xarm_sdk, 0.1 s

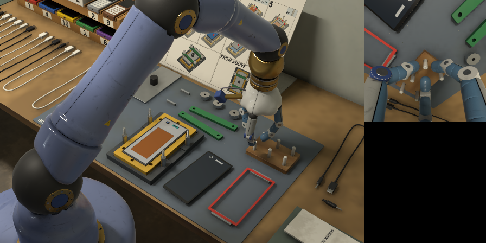R 549 -112 56, 0 0 -100, 98 18 0, 22, tips 0 -19 147, 16 10 146, -16 9 147. Base. Camera -268 -530 865, 60 47 -65, 63 -78 2
arm.set_servo_cartesian([548.8, -112.0, 56.1, 179.9, 0.2, 100.3])
arm.set_gripper_position(130)
arm.move_thumb(0.0, -19.0, 146.5)
arm.move_index(16.4, 9.5, 146.0)
arm.move_middle(-16.2, 9.4, 146.7)
base.move(0.0, 0.0, 0.0)

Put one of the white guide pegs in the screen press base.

arm.set_servo_cartesian([548.9, -112.0, 53.0, 179.9, 0.2, 100.3])
arm.set_gripper_position(97)
arm.move_thumb(0.0, -14.9, 146.5)
arm.move_index(14.4, 8.0, 147.0)
arm.move_middle(-12.7, 7.4, 146.7)
base.move(0.2, -0.1, 0.0)
